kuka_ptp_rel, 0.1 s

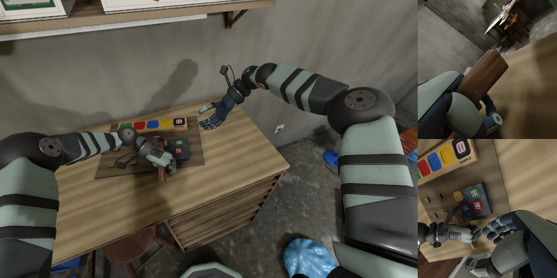R joints 115 24 51 63 21 -71 58, 568 -49 209, -35 93 -9, 14 -4 -99, 44, tips 13 11 104, 17 67 105, 4 67 105, -11 68 102. L joints 105 15 14 69 -51 -57 -82, 488 86 20, -12 -24 -96, 41 87 -27, 0, tips 16 -29 87, 17 -39 87, 5 -32 59, -8 -31 55. Torso joints 678. Base. Head -8 48. Camera 137 -10 589, 66 -9 -75, -14 -99 0

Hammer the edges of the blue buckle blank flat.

R: PTP_REL {A1 0.00, A2 -0.08, A3 0.01, A4 -0.12, A5 0.01, A6 -0.06, A7 0.04}
R: GRIP(44.0)
L: PTP_REL {A1 6.93, A2 1.76, A3 1.67, A4 3.03, A5 -0.20, A6 -3.25, A7 4.37}
